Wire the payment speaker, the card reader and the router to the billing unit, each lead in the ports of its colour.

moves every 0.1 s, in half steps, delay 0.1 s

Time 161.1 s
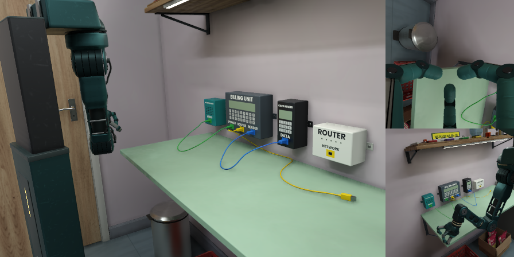C512 R396576622536568563586449507025t500479637i518511636m482510636e407572538

R405486535499494528500
R422488527498496522500
R443492519499496516500
R470494510
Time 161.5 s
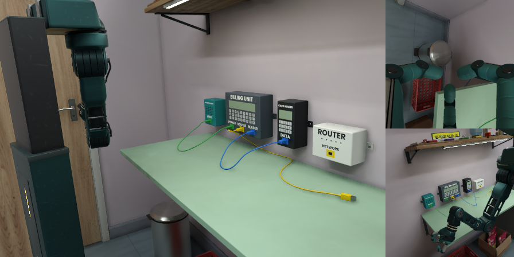C512 R378574629522574563593464510025t500479637i518511636m482510636e401567546

R492498502500498504500
hold
hold
R500500500
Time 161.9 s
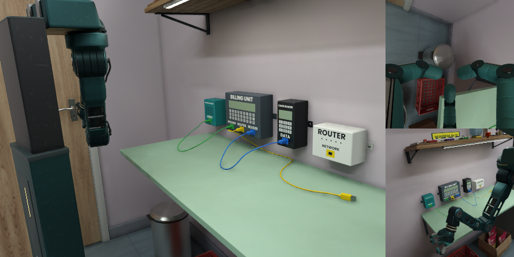C512 R376573629519575564594467511025t500479637i518511636m482510636e400566547

B500500497
B500500492
B500500485
B500500478
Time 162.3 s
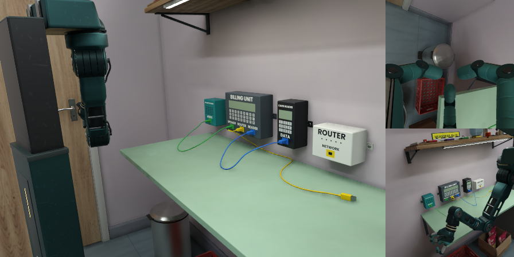C512 R377573630520575563594467510025t500479637i518511636m482510636e401566547

R503500499 B500500471
B500500465
R502500501 B500500460
R502500501 B500500455
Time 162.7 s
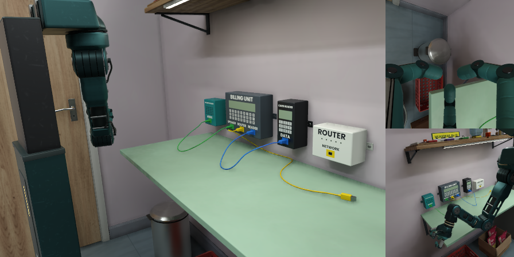C512 R390573631525575561594467501025t500479637i518511636m482510636e405566547

B500500449
B500500444
B500500439
B500500434
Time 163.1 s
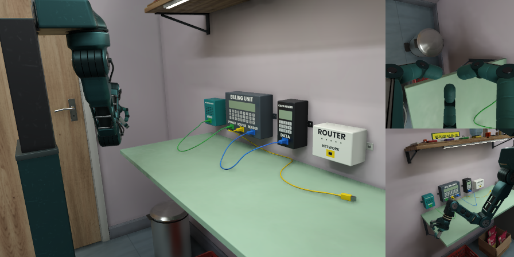C512 R411573632534575557594467487025t500479637i518511636m482510636e413566546

B500500430
R501500498 B500500427
B500500423
B500500420
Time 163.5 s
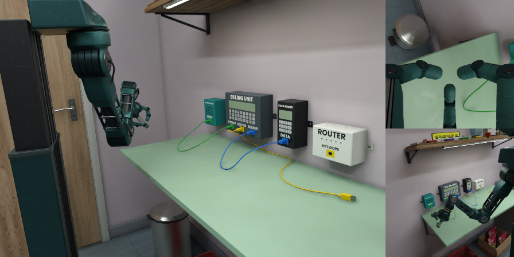C512 R440573627545575549589467468025t500479637i518511636m482510636e424566543

B500500417
B500500415
B500500413
R503498499 B500500411
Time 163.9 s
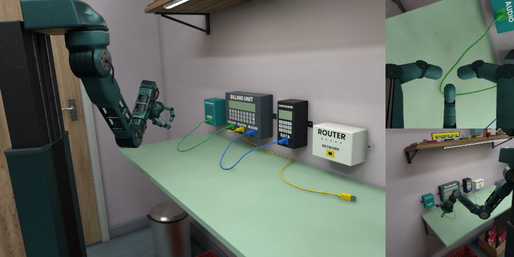C512 R471574614555575537579467448025t500479637i518511636m482510636e435566536

B500500411
B500500410
B500500410
B500500410
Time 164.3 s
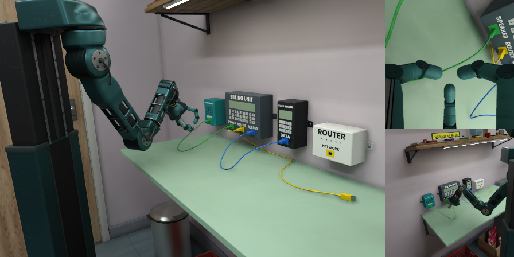C512 R500573592563575521563467430025t500479637i518511636m482510636e446566527

B500500411
B500500413
B500500415
R499500502 B500500417
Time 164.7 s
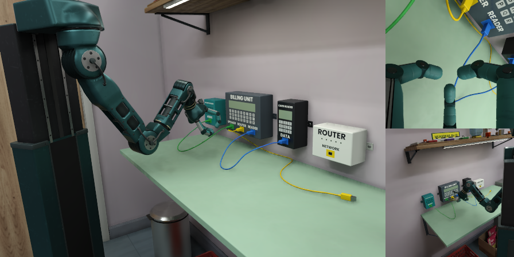C512 R523573564566575505543467416025t500479637i518511636m482510636e453566514

B500500420
B500500423
B500500427
B500500431
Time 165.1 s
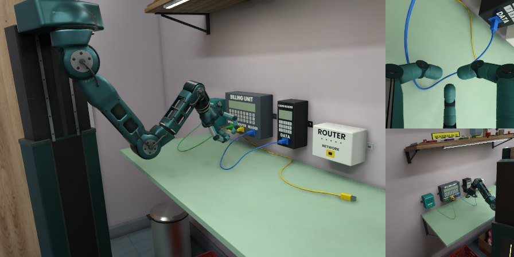C512 R536573535566575489523467408025t500479637i518511636m482510636e457566502

B500500435
B500500440
B500500446
R499500502 B500500451
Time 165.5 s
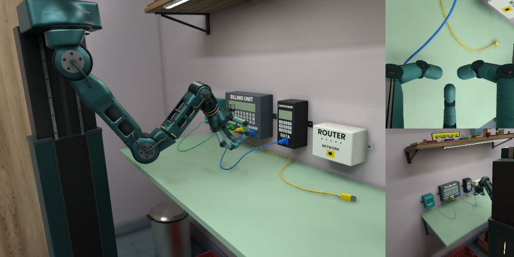C512 R542573510562575478506467406025t500479637i518511636m482510636e458566491

B500500456
B500500461
B500500467
B500500473
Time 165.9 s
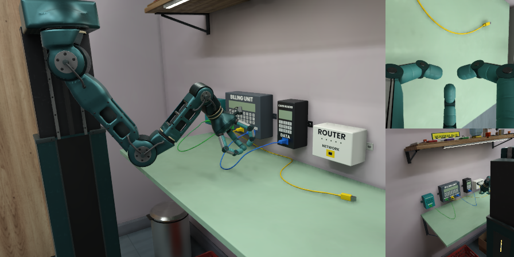C512 R543573493559575470494467406025t500479637i518511636m482510636e458566484

R499500502 B500500480
B500500486
B500500493
B504500498
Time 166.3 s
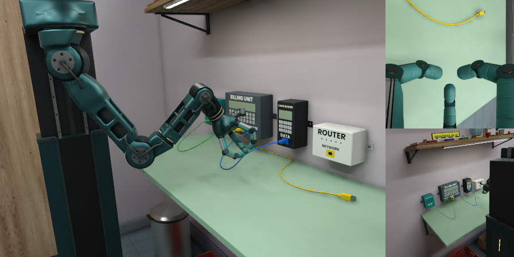C512 R543573485558575467489467406025t500479637i518511636m482510636e457566481

B516500500
B532500501
R504502493 B546500501
B554500501
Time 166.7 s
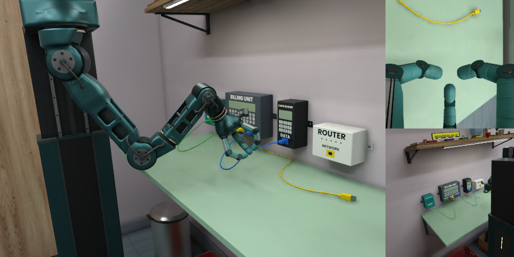C512 R546573479558574466489466407025t500479637i518511636m482510636e460566475

B555500500
B549500500
B536500500
B520500500
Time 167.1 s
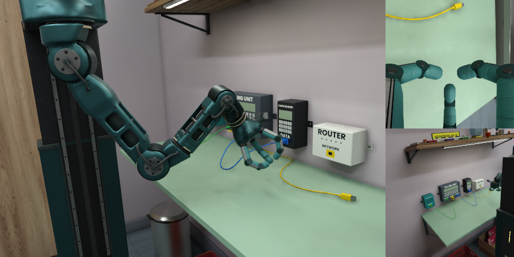C512 R558574458557575467489467406025t500479637i518511636m482510636e471566456

B506500503
B499500511
B498500522
R501500503 B500500534
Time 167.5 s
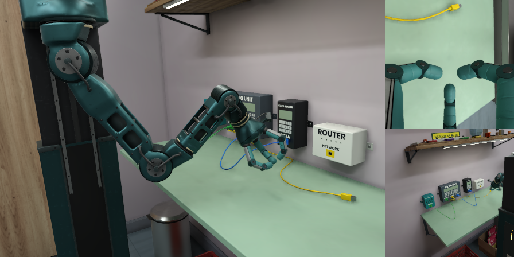C512 R559573458558575467490467406025t500479637i518511636m482510636e473566452

B500500544
B500500553
R499500502 B500500561
R497498505 B501500569
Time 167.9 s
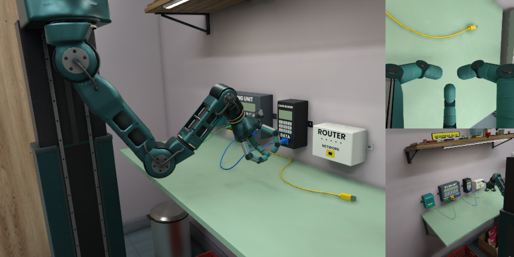C512 R558574478562575476503467406025t500479637i518511636m482510636e474566459

B500500575
R500500500 B500500579
B500500582
B500500583
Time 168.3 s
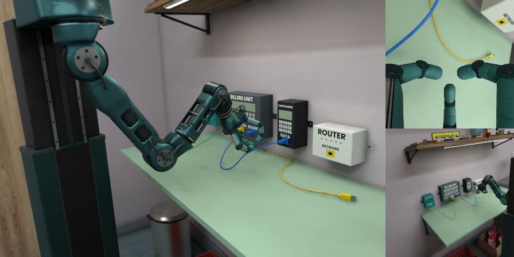C512 R553573504565575488521467408025t500479637i518511636m482510636e473566471

B500500583
B500500581
B500500579
B500500574
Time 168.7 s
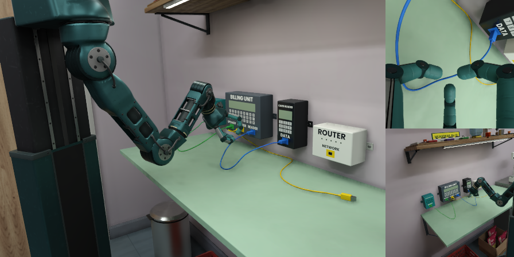C512 R537573538566575505544467417025t500479637i518511636m482510636e470566484

B500500567
B500500559
B500500550
B500500541
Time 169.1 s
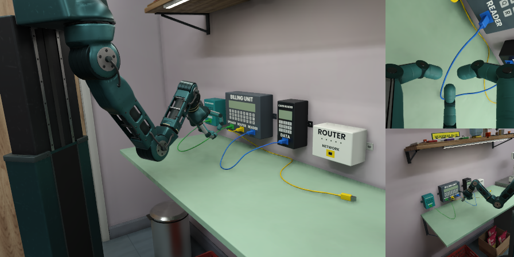C512 R520573559564575518559467427025t500479637i518511636m482510636e465566494

R501500498 B500500531
B500500520
R502500497 B500500509
hold
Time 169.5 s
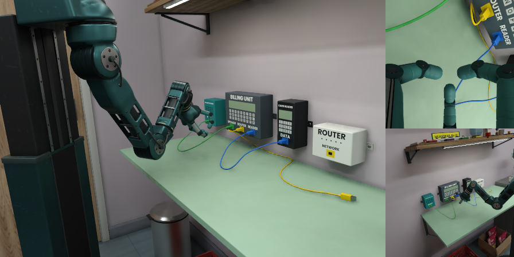C512 R513573567562575523565467431025t500479637i518511636m482510636e462566498

hold
hold
hold
hold
R515502483500504500500
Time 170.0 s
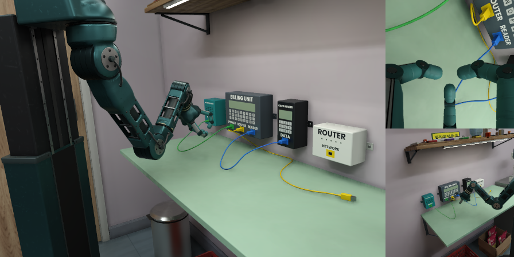C512 R512573567562575523565467432025t500479637i518511636m482510636e461566498

R534502465500508500500
R554504444500514500500
R567506431500518500500
R573508421500520500500
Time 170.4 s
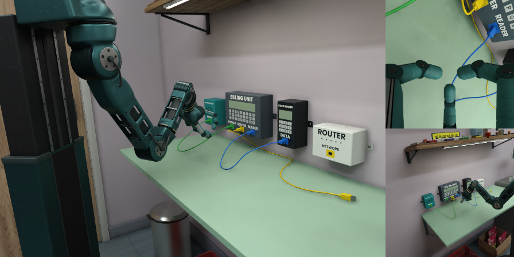C512 R519574560563575520561467428025t500479637i518511636m482510636e463567495

R575506417498520499500
R576506415498522499500
R576506415497522501500
R576506415499522502500
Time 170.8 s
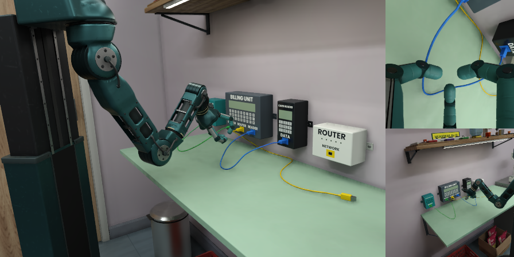C512 R534575543566575510550467420025t500479637i518511636m482510636e468568488

R576504415500520500500
R574506414501520498500
R574506414498522499500
R573504413498522499500
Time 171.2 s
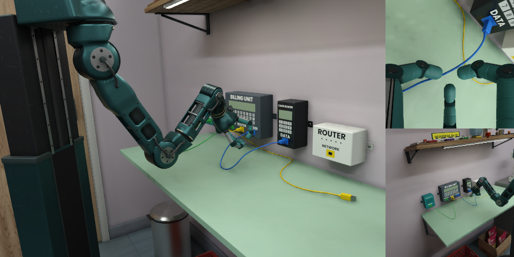C512 R549577525566575500538467414025t500479637i518511636m482510636e474568481

R574504414500520500500
R573506413500520500500
R574506412500520500500
R574506412501520498500
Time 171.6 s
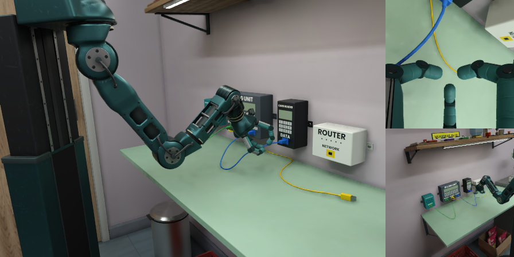C512 R563578508565575492527467409025t500479637i518511636m482510636e481566476

R573510413501520498500
R573512413498520499500
R573512413498520499500
R573512413500520500500
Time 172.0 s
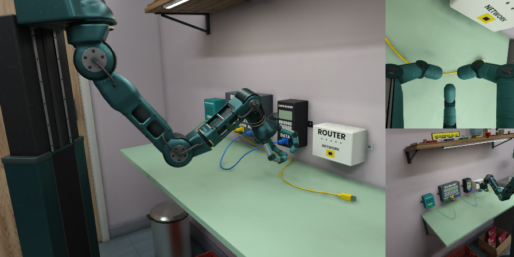C512 R579580487563575481511467406025t500479637i518511636m482510636e488562470

R570514414501520498500
R567514419499518497500
R560514426499516497500
R549516441498512499500
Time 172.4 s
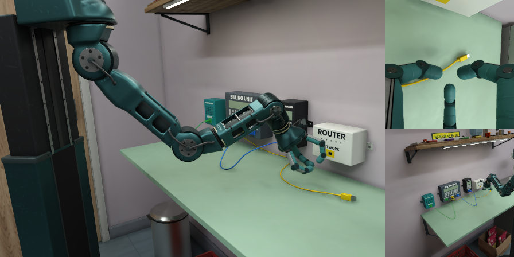C512 R594583469560575472498467406025t500479637i518511636m482510636e496556463

R540520454500510500500
R529520469
R517516480501504498500
R508508491
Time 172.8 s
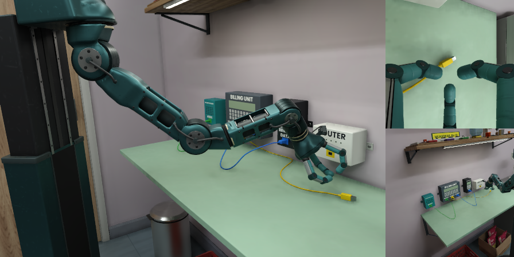C512 R602587458558575468491467406025t500479637i518511636m482510636e502550460

hold
hold
hold
hold
hold
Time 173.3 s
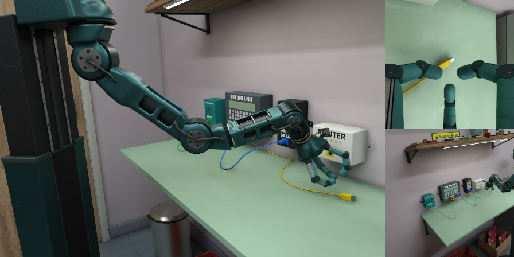C512 R603588457558574467490467406025t500479637i518511636m482510636e503549459

hold
R499500502
hold
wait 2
R514520492
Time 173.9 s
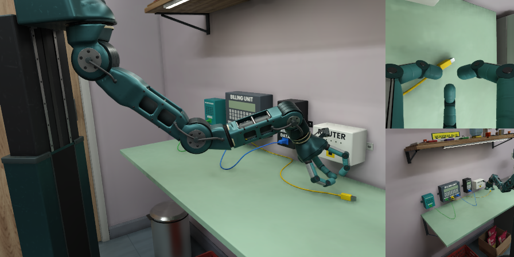C512 R603588457558574467490467406025t500479637i518511636m482510636e503550459

R527538484
R530546481498502499500
R526542485
R515532491
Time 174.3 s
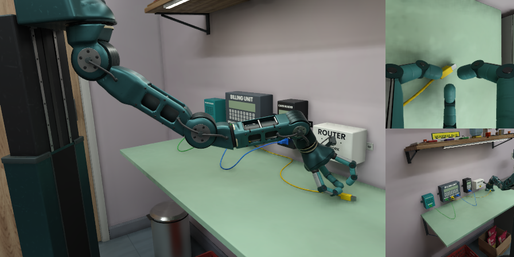C512 R608595454558574466489466406025t500479637i518511636m482510636e506545458

R506520494500500500500
R501512498
R500508500
hold
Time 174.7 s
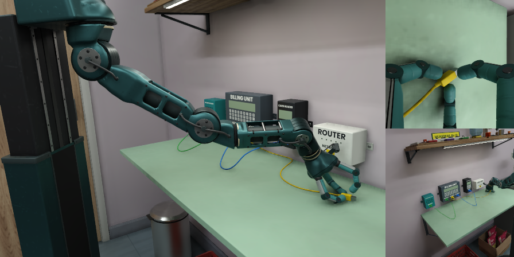C512 R610599453558574466489466407025t500479637i518511636m482510636e509542458

hold
Rt500503500i498499500m502499500
Rt500506500i496498500m504498500
R500504500
Rt500504500i496498500m504498500
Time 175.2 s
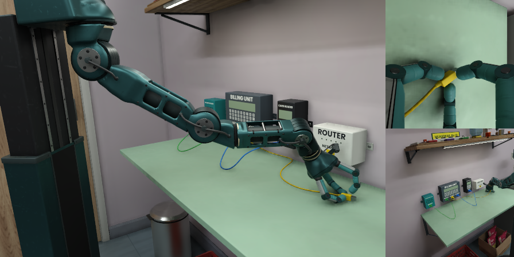C512 R609600453558574466489466407019t500483637i516509636m484509636e509542458

Rt500504500i496498500m504498501
Rt500499500i496498500m500500501
Ri496497500
Ri496497500
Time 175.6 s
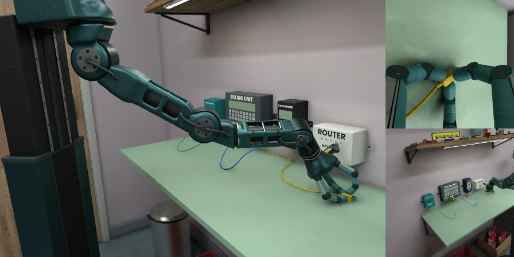C512 R609600453558574466489466407013t500485637i512507637m486508637e509542458

Ri496497500
Rt500503498i497498497m504498497
Rt500504497i496498496m506497496
R497502501t500504498
R497498501
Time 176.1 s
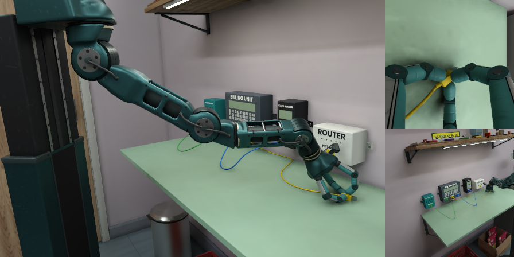C512 R610600453558574466489466407011t500485636i509505635m486508636e509542458

R493488496t500504498i498499499m506497496
R488478493m507496496
R483468489t500505497i498499500m508495495
R481464488t500506496m508495494
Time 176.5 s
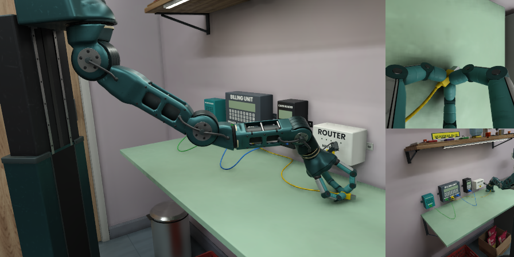C512 R608597453558574466489466407009t500485636i507504633m487508636e507545457

R488474493t500507496i498499500m509494493
R495490497
Rt500508495i497499499m511493492
hold
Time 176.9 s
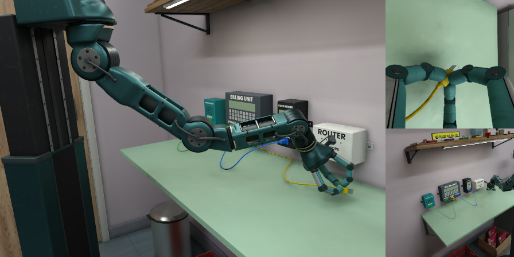C512 R605592451558574466489466406008t500485636i506503634m487508637e504548456

Rt500508494m511493491
hold
R501490503497498501500
R499472506493494500500i498499499m511492490
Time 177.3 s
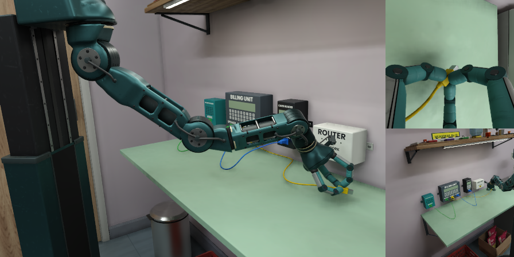C512 R605592451558574466489466407008t500485636i506503634m487508637e504548456

R496460510485488498500
R492460514479482496500i498499500m511492490
R491464518474480496500m511492490
R493468519470480495500t500509493m511492490
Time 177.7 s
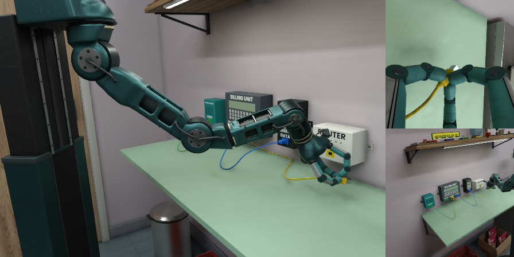C512 R605586453562570464496457410008t500485636i506503634m487508637e503549458

R492476521469480497500i499500500m511492490
R492480521468480499500m511491490
R493482522466480498500m511491490
R493484522467482496500i500500501m511491490
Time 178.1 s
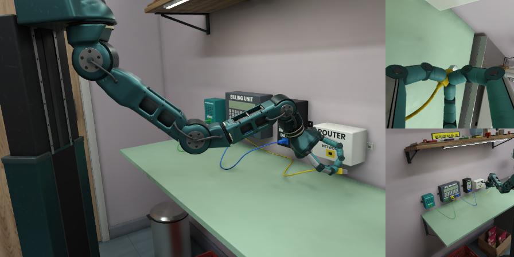C512 R603579457569559459509436423007t500485636i505503634m487508637e501551463

R493486522467482496500m511491490
R493486522468482499500m511491490
R493488522468480499500m511491489
R493488522466480498500m511491490
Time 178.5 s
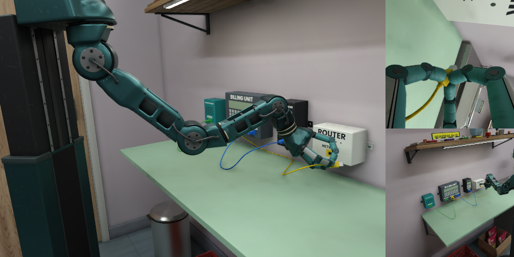C512 R602576462576548456517420442008t500485636i506503635m487508637e499553467

R493490522467482496500m511491489
R493490522469482497500m511490489
R493490522468482499500m511490489
R492492521466482498500m511490489
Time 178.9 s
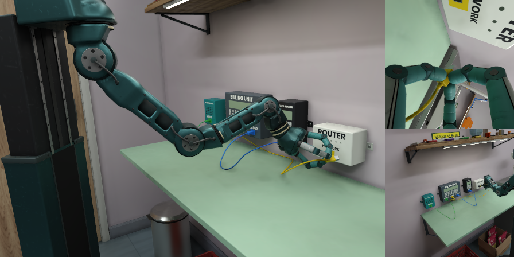C512 R601574466582538457522410462008t500485636i506503635m487508637e496555471

R493492522466480498500m511490489
R493492522466482498500m511490489
R493496522468482499500m511490489
R493500522468482499500t500509492m511490489
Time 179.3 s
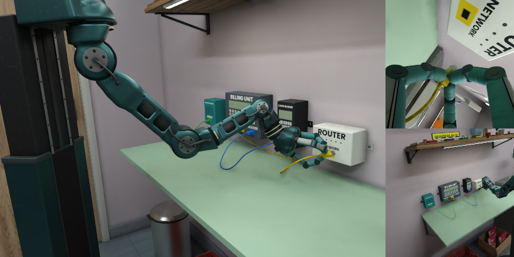C512 R600572471589526462524403492008t500485636i506503635m487508637e493558474

R493502522467482496500m511490489
R493506522467482496500m511490489
R492512521467482496500m511490489
R493516519467480496500m511490489
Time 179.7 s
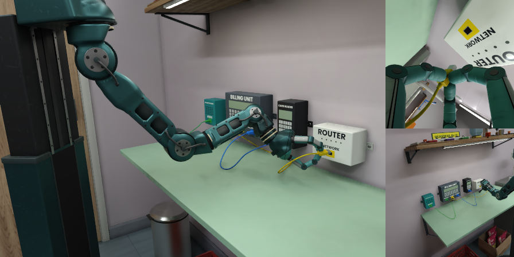C512 R599572476594516469522404518008t500485636i506504635m487508636e489560476

R495520520470482495500m511490489
R496520521473484495500m511490489
R503520521477486495500m511489489
R514518523480488497500t500510493m511489489
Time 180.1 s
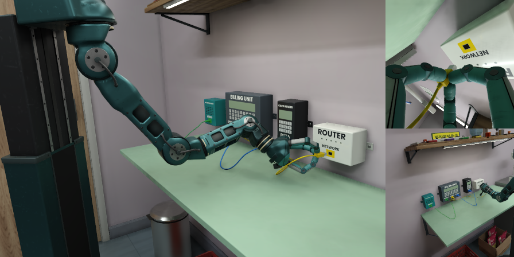C512 R598576481597508478516410540008t500485636i506504635m487508636e484563477

R521512523487490499500m511489488
R522506521494494499500m511489488
R515502514m511489488
R507500507m511489488
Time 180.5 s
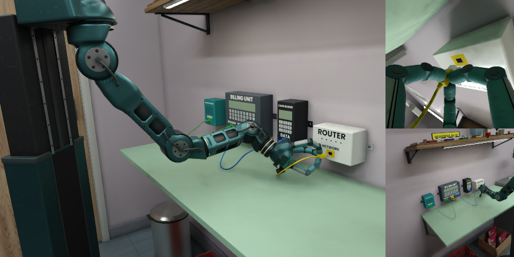C512 R602578485599505484512413548008t500485636i506504635m487508636e486562478

R502498501499500502500m511489488
Rm511489488
Rm511489488
R503502499500496496500m511489488
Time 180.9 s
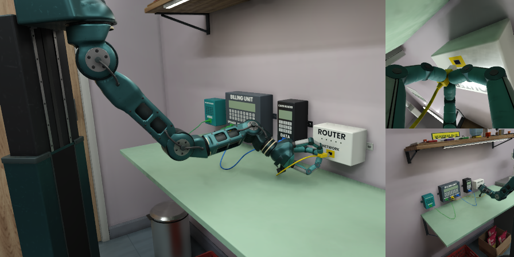C512 R603578485599505484513414549008t500485636i506504635m487508636e487561479

R506502501503492492500m511489488
R509504501503490492500m511489488
R508500503m511489488
R507500504m511489488
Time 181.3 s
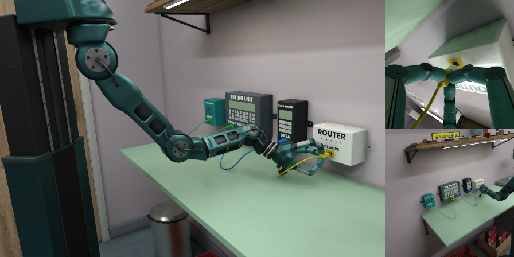C512 R604578486599501489506413548008t500485636i506504635m487508636e486562478

R508500505m511489488
R508500505500496500500i500500501m511489489
R505500503500486500500m511489489
R502500501500476500500t500510492m512489488
